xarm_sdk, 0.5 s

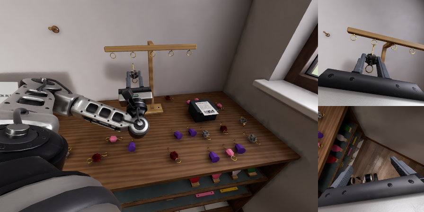R 376 -240 931, 34 0 -94, -1 -100 0, 110. L 391 436 1067, 54 68 50, 78 -63 0, 31. Base. Head 41 35. Camera 106 58 1247, 61 54 -57, 66 -75 0
right.set_servo_cartesian([376.2, -240.1, 930.8, -179.9, -19.9, -0.3])
right.set_gripper_position(850)
left.set_servo_cartesian([391.3, 436.3, 1067.5, 0.0, -60.1, -128.8])
left.set_gripper_position(240)
base.move(0.0, 0.0, 0.0)
head.move(41.3, 35.0)

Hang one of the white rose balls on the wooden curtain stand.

left.set_servo_cartesian([398.8, 441.5, 1067.2, 0.2, -59.9, -129.6])
left.set_gripper_position(213)
